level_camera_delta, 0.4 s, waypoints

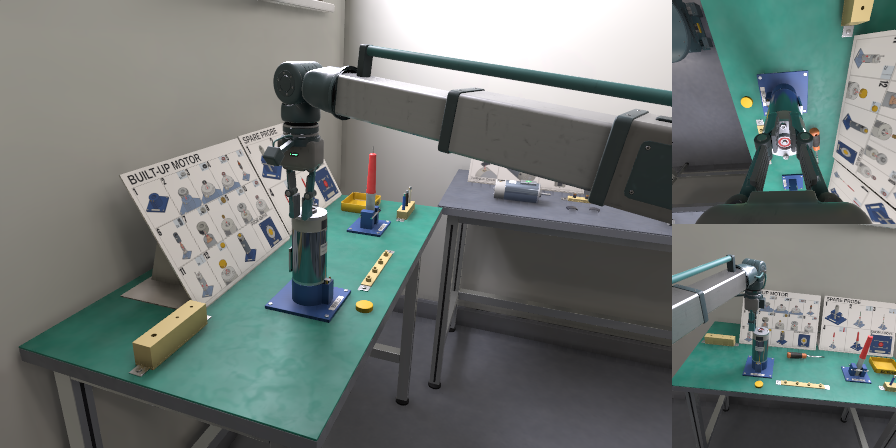R -59 288 844, -1 100 0, -92 -1 38, 12. Base. Camera 500, 1 35 94, 100 -2 0

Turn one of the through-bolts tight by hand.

R508500500500396500495 B500500500
